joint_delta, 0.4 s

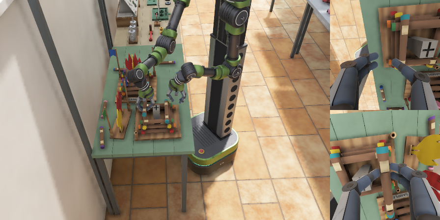R joints -29 41 56 30 -105 65, 607 116 999, 19 0 -98, 83 -53 16, 18, tips 0 -18 144, 12 17 146, -12 17 146. L joints -1 -12 129 24 -84 146, 417 175 1013, 0 0 -100, 78 -63 0, 30, tips 0 24 145, 12 -23 147, -12 -23 147. Torso joints 748. Base. Camera 1107 1252 2203, -35 -62 -71, -85 52 -4

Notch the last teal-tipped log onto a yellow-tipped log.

R497518396488569444485t500519492i500484494m500483494 L500500500501500500499t500500500i500501500m500500500 B500500500
